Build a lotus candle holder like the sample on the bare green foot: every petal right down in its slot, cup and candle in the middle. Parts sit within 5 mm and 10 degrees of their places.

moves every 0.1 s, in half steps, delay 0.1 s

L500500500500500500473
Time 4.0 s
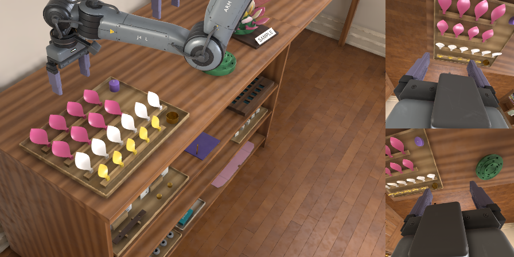C543 R491689587500600500555500583094e581647581 L431697495500600500555500583094e520650478

R510502504 L507504501500496500500
R528506510 L517510504500492500500
R555514523 L534520508500484500500
R578518532 L550528510500476500500
R594520539 L561534511500470500500
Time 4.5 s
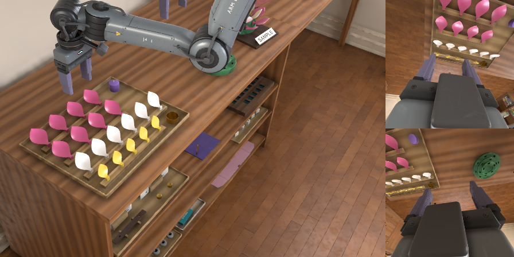C543 R502692592500600500555500583094e591651582 L438701496500600500545500589067e526652477

R599522539 L566538512500468500500
R597522540 L564538514500468500500
R599522539 L566538514500468500500
R599522541 L566538514500468500500
R599522541 L566538512500468500500
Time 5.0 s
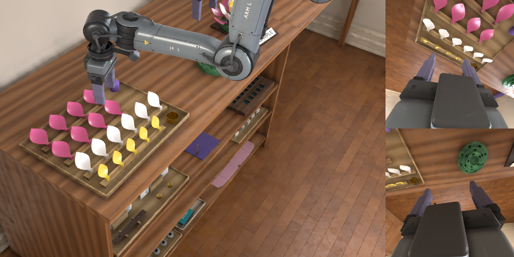C543 R530698603500600500555500583094e616653578 L456711500500600500515500599067e542653474

R597522540 L564538512500468500500
R597522540 L564538514500466500500
R597522540 L564536512500468500500
R597522540 L564536512500470500500
R586520536 L557532511500472500500
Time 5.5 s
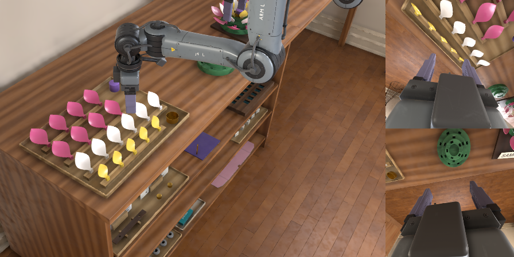C543 R557704615500600500555500583094e632650565 L474722504500600500484500599067e555653473

R573516530 L545526509500476500500
R555512523 L531518507500484500500
R537508515 L521512504500490500500
R518506508 L512508504
R506502504 L504504500500498500500
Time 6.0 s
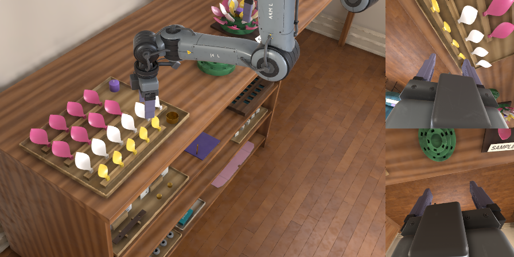C543 R570707620500600500555500583094e634648556 L482727506500600500470500596067e562652474

L500500500
hold
hold
B500500497
B502501489
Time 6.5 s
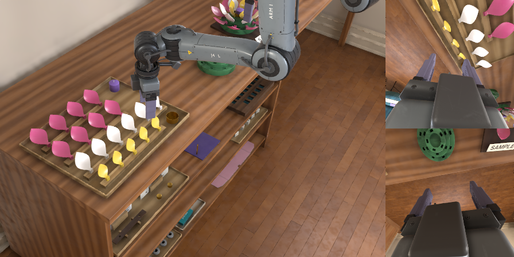C543 R571707620500600500555500583094e634648556 L482727506500600500470500595067e562652474

B503501478
B505501467
B506502457
B507503449
B508503441
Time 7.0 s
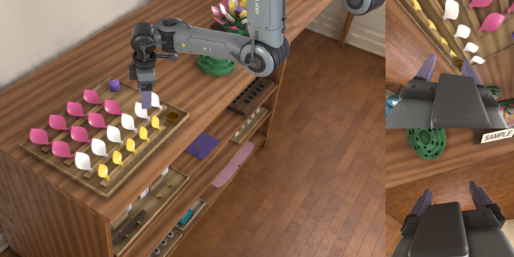C543 R581707622500600500566500575094e636648550 L478727521500600500484500599067e552652479

B510503434
B511503429
B511503425
B511503422
R500500500 B511503422
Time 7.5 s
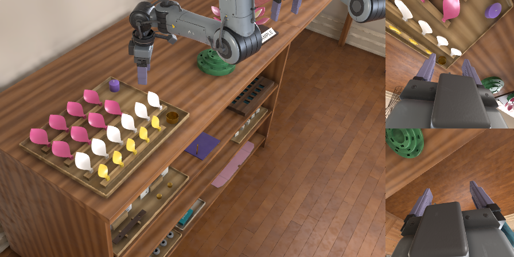C543 R604707622500600500584500554094e636648537 L477727553500600500511500599067e537652492

B511503424
B510503426
B510503430
B509503435
B508502442
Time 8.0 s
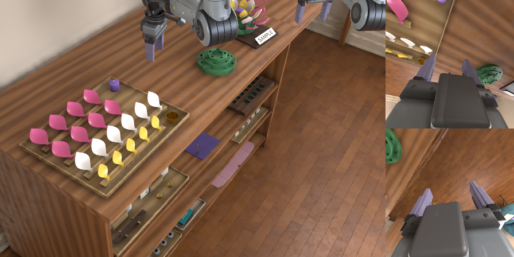C543 R625707615500600500596500529094e633648525 L484727584500600500538500592067e525652508

B507502451
B506502460
B504502470
B503501480
B501500491
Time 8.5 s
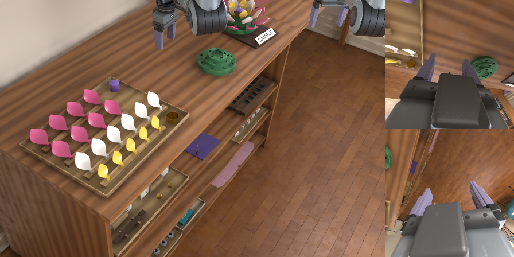C543 R635707610500600500599500515094e631648519 L491727598500600500551500586067e521652518

hold
hold
hold
hold
hold
hold
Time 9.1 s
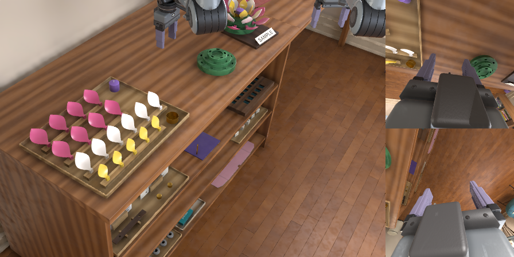C543 R636707610500600500599500515094e631648519 L492727599500600500551500586067e521652518

R500506500e500506500 L500506500e500506500
R500520500e500522500 L500520500e500522500
R500536500e500536500 L500536500e500536500
R500548500e500542500 L500548500e503542503
R500552500e498542501 L500552500e506542504
R500546500e498542501 L500546500e503542501
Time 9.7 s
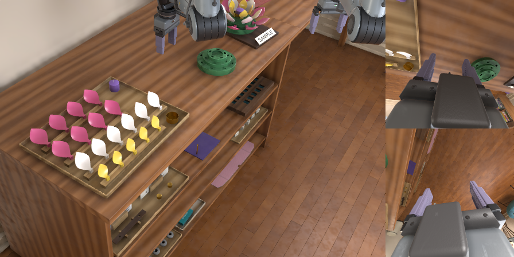C543 R636716610500600500599500515094e631657519 L492736599500600500551500586067e522661519

R500542500e500542500 L500542500e500542500
R500540500e500542500 L500540500e500542500
R500536500e502542499 L500536500e497542497
R500524500e502536499 L500524500e491538495
hold
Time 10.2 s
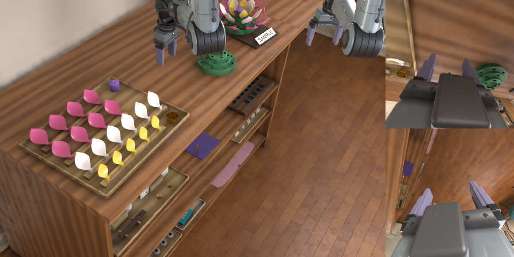C543 R636727610500600500599500515094e631668519 L492747599500600500551500586067e521672518

hold
hold
hold
hold
hold
Le491500489
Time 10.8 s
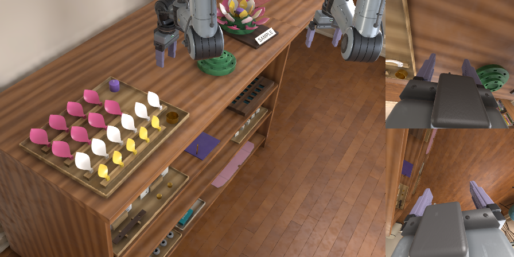C543 R636727610500600500599500515094e631668519 L492747599500600500551500586067e521672518

Le482498482
L497500499e482498484
Le486498488
Le486500488
hold
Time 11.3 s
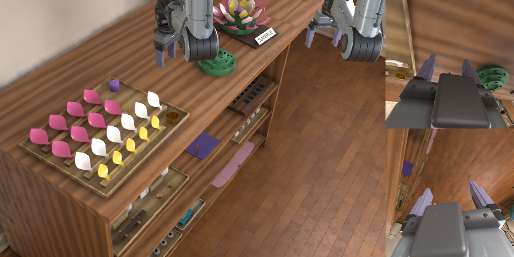C543 R636727610500600500599500515094e631668519 L492747599499600500551500586067e516672514

Le487500495
hold
Le481500497
Le478500500
Le480500504
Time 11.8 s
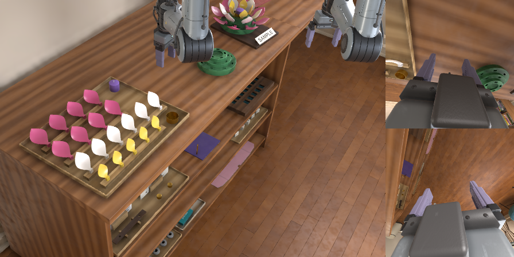C543 R636727610500600500599500515094e631668519 L492747599499600500551500586067e511672513

L492498490
L482494477499500498500
L465498452
L444506428498502496500
L430512410498502494500
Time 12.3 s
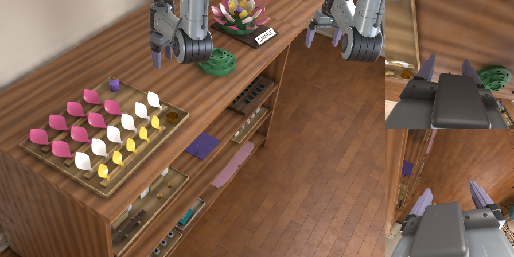C543 R636727610500600500599500515094e631668519 L486747591500600500551500586067e516671509

L428518404e528494488
L425514403497500497500e514498498
L420506401497500497500
L423502404497500497500
L426502405496502495500
